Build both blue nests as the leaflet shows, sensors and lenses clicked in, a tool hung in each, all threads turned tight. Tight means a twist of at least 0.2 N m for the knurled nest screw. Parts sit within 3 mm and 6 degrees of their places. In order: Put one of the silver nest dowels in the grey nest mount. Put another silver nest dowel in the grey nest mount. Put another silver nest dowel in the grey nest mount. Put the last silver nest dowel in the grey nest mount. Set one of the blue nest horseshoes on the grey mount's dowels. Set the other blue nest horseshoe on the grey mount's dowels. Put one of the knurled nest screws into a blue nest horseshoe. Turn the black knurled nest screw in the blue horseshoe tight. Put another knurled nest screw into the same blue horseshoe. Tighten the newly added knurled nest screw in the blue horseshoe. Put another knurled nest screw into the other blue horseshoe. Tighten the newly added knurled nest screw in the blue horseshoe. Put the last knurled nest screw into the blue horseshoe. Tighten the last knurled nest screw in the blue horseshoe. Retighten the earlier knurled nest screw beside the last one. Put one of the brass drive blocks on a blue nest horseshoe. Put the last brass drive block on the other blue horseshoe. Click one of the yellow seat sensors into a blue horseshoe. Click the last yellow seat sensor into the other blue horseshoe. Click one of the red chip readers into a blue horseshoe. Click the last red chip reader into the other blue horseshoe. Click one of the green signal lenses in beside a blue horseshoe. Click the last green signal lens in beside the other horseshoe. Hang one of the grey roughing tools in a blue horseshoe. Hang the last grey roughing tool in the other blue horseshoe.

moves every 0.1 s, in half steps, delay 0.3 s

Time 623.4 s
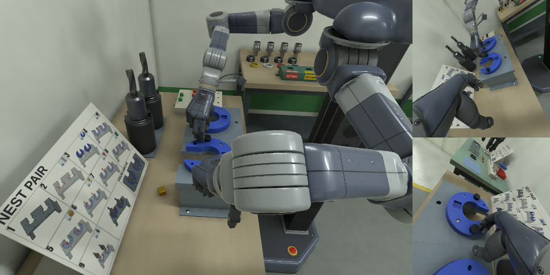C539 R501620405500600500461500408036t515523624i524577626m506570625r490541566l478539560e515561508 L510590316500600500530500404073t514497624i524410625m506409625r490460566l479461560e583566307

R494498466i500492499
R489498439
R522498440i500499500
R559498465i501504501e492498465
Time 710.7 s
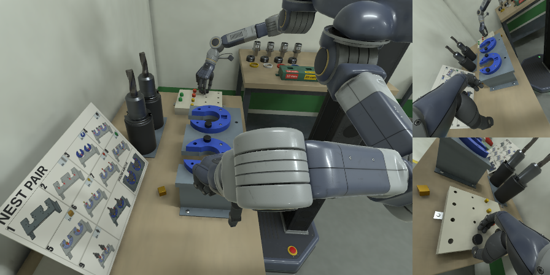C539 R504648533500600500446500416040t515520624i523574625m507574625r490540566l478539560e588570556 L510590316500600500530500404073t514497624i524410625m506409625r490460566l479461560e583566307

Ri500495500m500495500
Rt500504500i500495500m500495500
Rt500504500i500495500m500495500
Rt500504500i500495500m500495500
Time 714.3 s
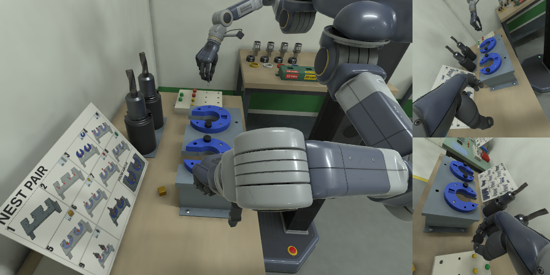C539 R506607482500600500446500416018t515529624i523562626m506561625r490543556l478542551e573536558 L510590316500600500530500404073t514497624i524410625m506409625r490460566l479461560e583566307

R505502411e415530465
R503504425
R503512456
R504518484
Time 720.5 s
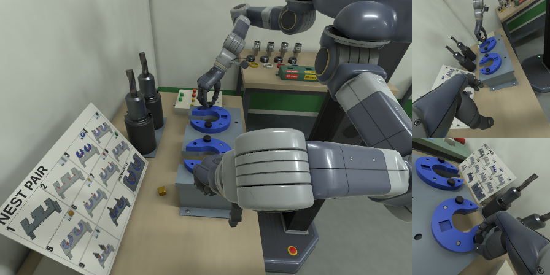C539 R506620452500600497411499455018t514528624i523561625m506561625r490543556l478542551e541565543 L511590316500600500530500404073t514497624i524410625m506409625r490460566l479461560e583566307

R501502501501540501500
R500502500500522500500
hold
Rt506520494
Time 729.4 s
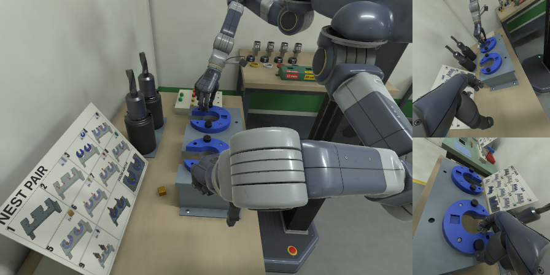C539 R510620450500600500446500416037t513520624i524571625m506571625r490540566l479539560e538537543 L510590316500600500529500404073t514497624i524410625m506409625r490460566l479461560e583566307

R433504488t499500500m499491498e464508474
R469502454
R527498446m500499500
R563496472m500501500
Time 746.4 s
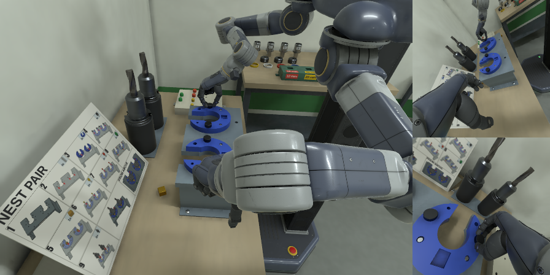C539 R507620451500600499401500516017t513530623i523560625m503563625r490540558l479540553e526570526 L511590316500600500530500404073t514497624i524410625m506409625r490460566l479461560e583566307

R503500506500516500500r499501499l500501499
R503500506500514500500
R504500507500514500500
R504500507501516499500r500502499
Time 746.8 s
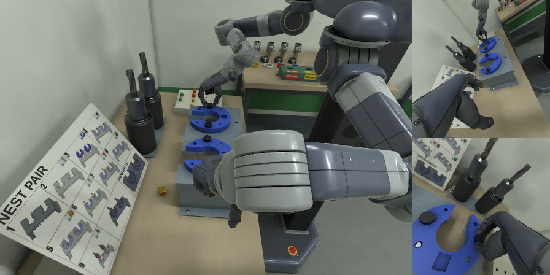C539 R507620451499600500403500524016t512530623i523560625m503563625r490541557l479541552e525572523 L510590316500600500530500404073t514497624i524410625m506409625r490460566l479461560e583566307

R504500507501516499500e488496483
R504500507500514500500e487488488
R503500508500514500500e488488489
R503498508501516499500e488490483
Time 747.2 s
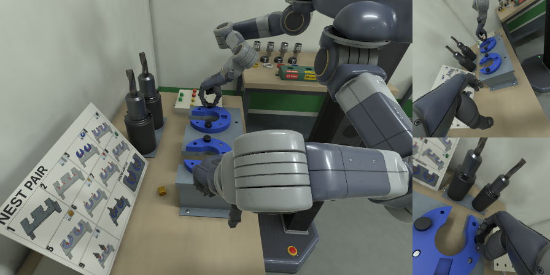C539 R506620451500600500406500534016t510531623i523559625m503563625r490543556l478541551e523573519 L510590316500600500530500404073t514497624i524410625m506409625r490460566l479461560e583566307

R504500507501516499500e488490483
R504500507501516499500t513534484m502480489e488490486
R506498508501516499500e488490486
R506498508500516500500e491492486
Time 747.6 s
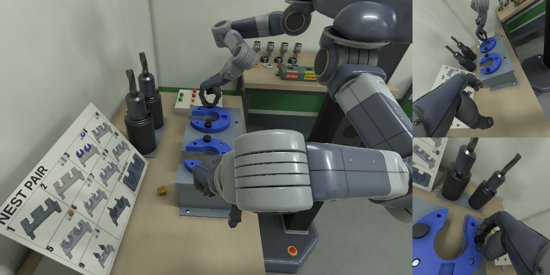C539 R506620451500600500410500543016t508531623i523558625m503563625r490543556l478541551e521571517 L510590316500600500530500404073t514497624i524410625m506409625r490460566l479461560e583566307

R506498508500516500500e491492486
R506498508501516499500t515534484e491492486
R506498508501516499500e491490486
R506498508501516499500e491488486
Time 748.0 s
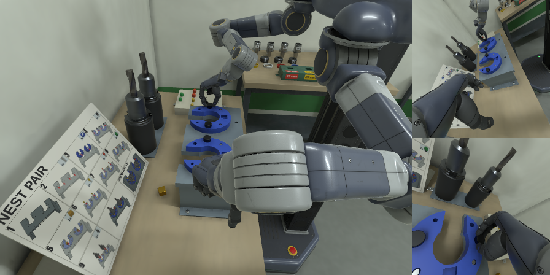C539 R506620451499600499415500552015t508531623i523558625m503564625r490543556l478541551e519569514 L510590316500600500530500404073t514497624i524410625m506409625r490460566l479461560e583566307

R506498508501516499500e491490489
R506498508501516499500t516534484i497482492m502478489e491488486
R506498508501514499500e493490490
R506498508500512500500e494488492
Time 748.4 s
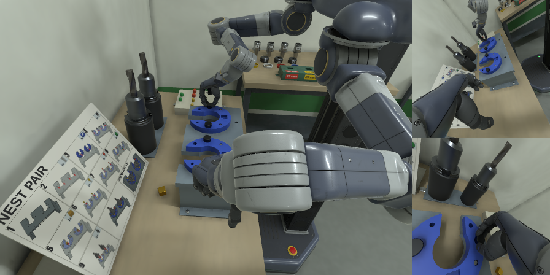C539 R506620451500600500420500560015t508531623i523558625m504564625r490543556l478541551e517567512 L510590316500600500530500404073t514497624i524410625m506409625r490460566l479461560e583566307

Rt516536484
Rt517536483
hold
Rt519536483m493477489
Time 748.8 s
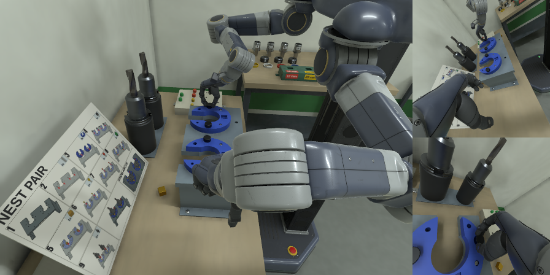C539 R506620451499600500425500566016t509530623i524558625m512564625r490543556l478541551e516564509 L510590316500600500530500404073t514497624i524410625m506409625r490460566l479461560e583566307

Rt514527490i497487494m494481491
Rt505510498i499495498m497494498
Rt500499500i500501500m501501500
Rt500498500i499502500m502502500
Rt500497500i499503500m502503500
Rt500496499i499503499m501503499
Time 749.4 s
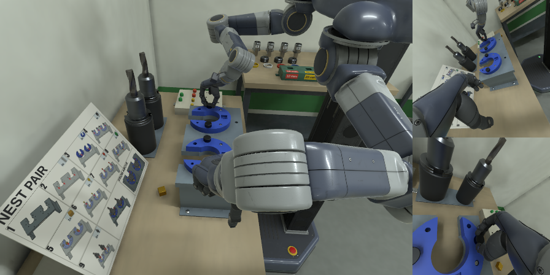C539 R506620451499600500425500566017t509529623i525558625m510565626r490543556l478541551e516564509 L510590316500600500530500404073t514497624i524410625m506409625r490460566l479461560e583566307

Rt503490500i500513499m499510499r500498504l500500503
Rt504490501i500517500m497509500r500499504l500499503
Rt504493501r500498507l501498506
Rt503498501i499505501m496502501
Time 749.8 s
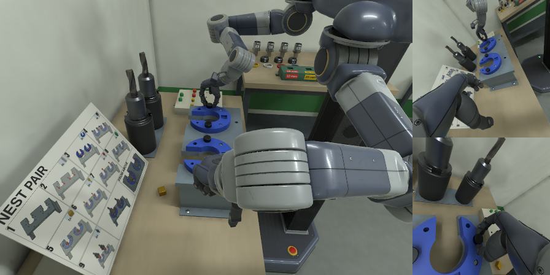C539 R507620452500600500425500567026t509525623i524563625m512569625r490543556l478541551e516564509 L511590316500600500530500404073t514497624i524410625m506409625r490460566l479461560e583566307

R501500501i499499500m497500500r500500504l500500503
Rr500500502l500500502
Rt501500500r500500502l500500502
Ri500499500
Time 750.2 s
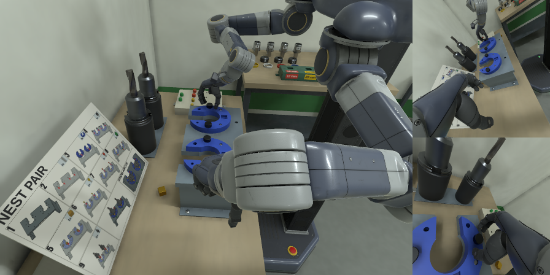C539 R507620452500600500425500567046t514517624i524578625m508577626r490541563l479539557e516564509 L510590316500600500530500404073t514497624i524410625m506409625r490460566l479461560e583566307

Rr500500502
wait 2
R501486501t500496500i500504500m500504500e494478497
R501474501500498500500e489452497
R503466500500484500500e490432504
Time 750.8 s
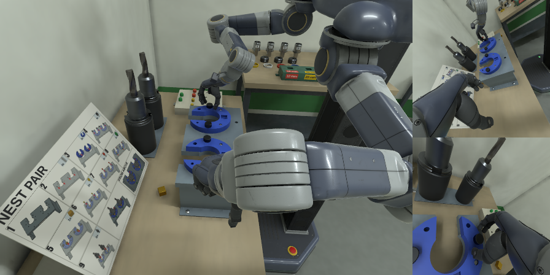C539 R507620452500600500425500567044t515517624i524576625m507576625r490541566l478540559e516564509 L511590316500600500530500404073t514497624i524410625m506409625r490460566l479461560e583566307

R503462497500468500500e495412511
R503466491500458500500e502416513
R501474484500452500500e507446518
R501482476500448500500e509466520
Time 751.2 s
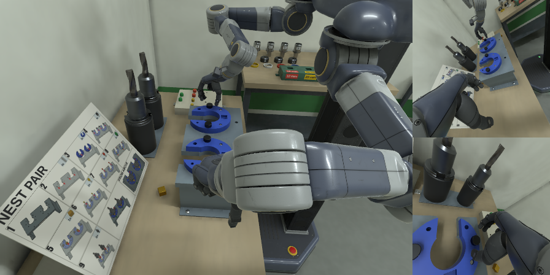C539 R506614451500600500418500557052t515514624i524580625m507580625r490541566l478540559e514550510 L510590316500600500530500404073t514497624i524410625m506409625r490460566l479461560e583566307

R501490467499448499500
R499496463499448499500e507500518
R499498460499448501500
R501500459499448501500
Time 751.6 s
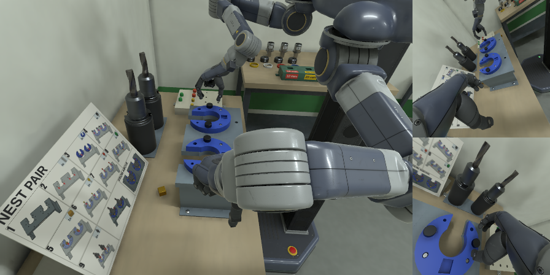C539 R506610445500600500402500521052t515514624i524580625m507580625r490541566l478540559e516541513 L511590316500600500530500404073t514497624i524410625m506409625r490460566l479461560e583566307

R501500459500448500500
R499498458500448500500e504490513
R499498458497448500500e507490507
R498498459497450500500e506494508
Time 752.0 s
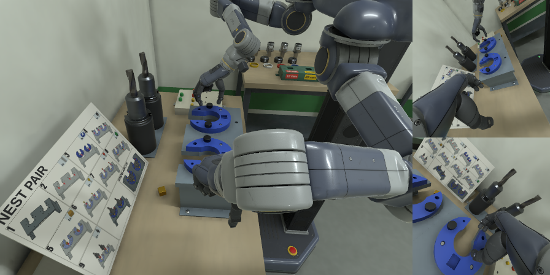C539 R506610437500600501401500486052t515514624i524580625m507580625r490541566l478540559e516541515 L510590316500600500530500404073t514497624i524410625m506409625r490460566l479461560e583566307

R499498460497450500500e504496507
R501500462500448500500e500494500
R501504465500448500500e499494496
R500512475497452500500e501498499
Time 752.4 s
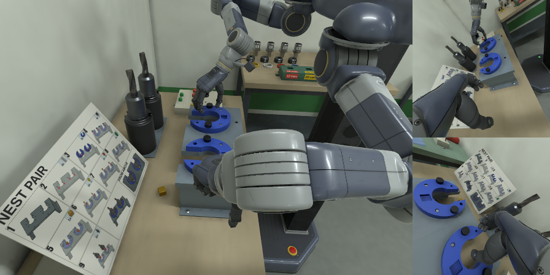C539 R505609426500600500417500444052t515514624i524580625m507580625r490541566l478540559e517539517 L510590316500600500530500404073t514497624i524410625m506409625r490460566l479461560e583566307

R501522487497460500500
R501524496500476500500
R501524501500490500500
R503514503
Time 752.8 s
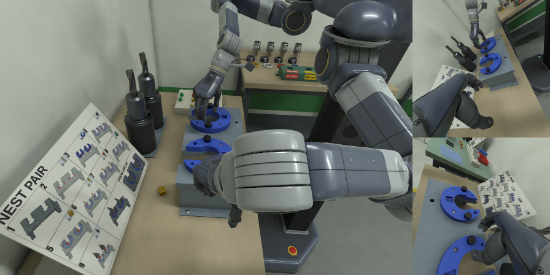C539 R505612420500600500442500418052t515514624i524580625m507580625r490541566l478540559e517538517 L511590316500600500530500404073t514497624i524410625m506409625r490460566l479461560e583566307

R503504503
hold
hold
hold
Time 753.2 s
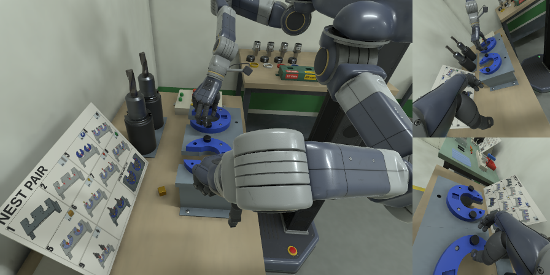C539 R505616420500600500446500416052t515514624i524580625m507580625r490541566l478540559e517540517 L511590316500600500530500404073t514497624i524410625m506409625r490460566l479461560e583566307

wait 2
R501518501t500506500i500495500m500495500
R501532499
R501524499i500495500m500495500
Rt500504500i500495500m500495500
Rt500504500i500496500m500495500
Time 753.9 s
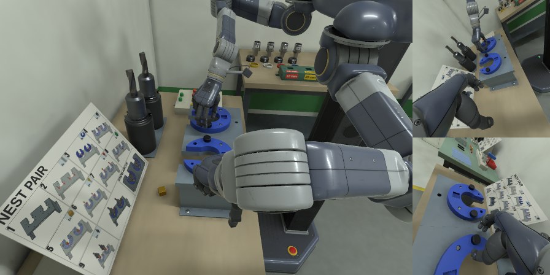C539 R505619419500600500446500416045t515517624i524576625m507577625r490541566l478540559e517543517 L511590316500600500530500404073t514497624i524410625m506409625r490460566l479461560e583566307

R503498503i500496500m500495500
Rt500504500i500496500m500495500
Rt500504500i500496500m500495500
R501498501500504500500t500504500i500496500m500495500
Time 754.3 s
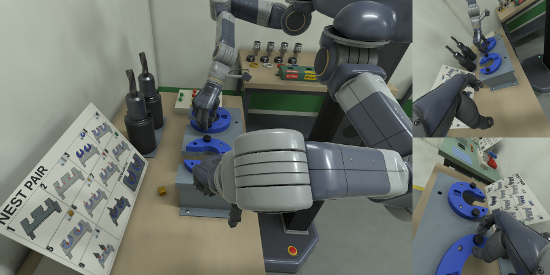C539 R505620419500600500446500416035t515522624i523571625m506571625r490541566l478540559e517544516 L511590316500600500530500404073t514497624i524410625m506409625r490460566l479461560e583566307

R501498501500510500500t500504500i500496500m500495500
R501500501500516500500t500504500i500496500m500495500e496510496
R501500501500520500500t500504500i500496500m500495500
R504498501499520501500t500499500i500496500m500499500
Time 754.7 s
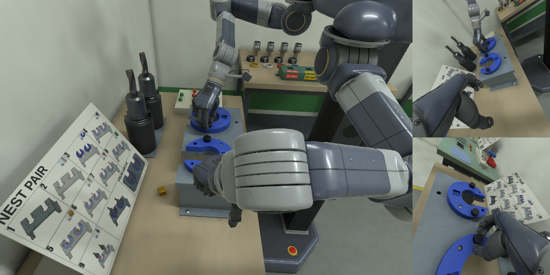C539 R505620419500600500444500417026t515526624i523567625m506565625r490541566l478540559e517545516 L510590316500600500530500404073t514497624i524410625m506409625r490460566l479461560e583566307

R504498501499520501500i500495500
R503500500500516500500t501509498i500497499m500495498r500500499e494504489
R503500503500512500500t503524493i499492497m499488495r500500497l501500498
R503498503t504531489i498489496m499485493
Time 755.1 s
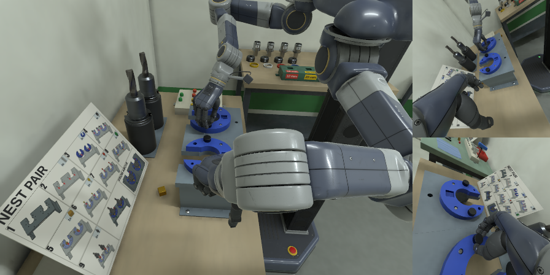C539 R505620419500600500431499428023t514526625i524563626m507563626r490541566l478540559e516549515 L510590316500600500530500404073t514497624i524410625m506409625r490460566l479461560e583566308

Ri498489496r500500497l501500497
Ri498488496m499484493r500500497
Rr500500497l500500498
Rr500500497l500500498
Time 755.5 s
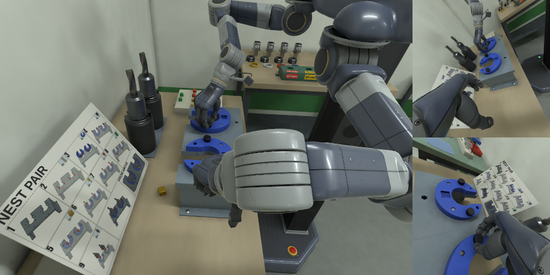C539 R505620419500600500427500432018t515529624i524562625m506562626r490541563l479540557e516549514 L511590316500600500530500404073t514497624i524410625m506409625r490460566l479461560e583566307

Rt504530488i497487495r500500497l500500498
Rt502516496i499494498m500492497r500500499l500500499
Rt500501500i501500500m501500500r500500502l500500501
Rt500499500i500502500m500502500r500500502
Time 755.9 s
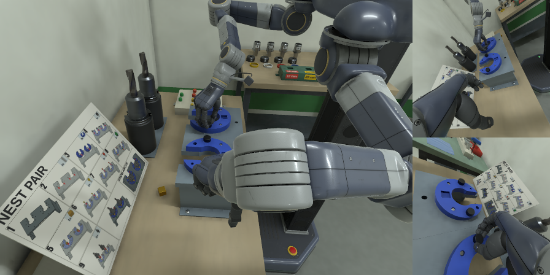C539 R505620419500600500427500431018t514529624i524561625m506561626r490540560l479540554e515549514 L511590316500600500530500404073t514497624i524410625m506409625r490460566l479461560e583566307

Rt500498500i500503500m500503500
Rt500497500i500504500m499504500
Rt500493499i500508500m500509499r500500501l500500501
Rt501489499i500511500m500512499r500500502l500500502
Rt501493500
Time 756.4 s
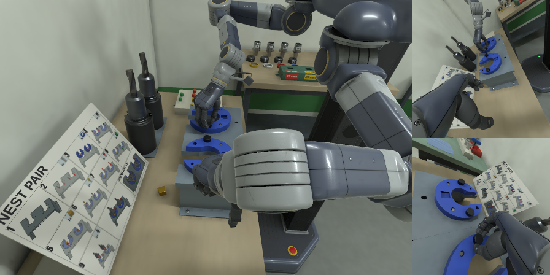C539 R505620419500600500427500432024t514526625i524564625m506564626r490540561l479540555e515549514 L511590316500600500530500404073t514497624i524410625m506409625r490460566l479461560e583566307

R503500503i499506500r500500502l500500502
Rr500500502l500500502
Rt500501500r500500502
Rr500500502
